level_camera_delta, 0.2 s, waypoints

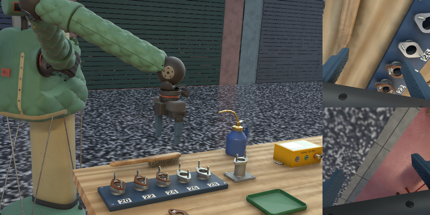R -778 122 1266, 0 100 0, 94 0 -34, 110. L 32 323 1029, -1 100 1, 59 1 -81, 86. Camera 454, 1 22 98, 100 -4 0

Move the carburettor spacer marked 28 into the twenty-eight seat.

R500500500500500500500 L497520450499508499500
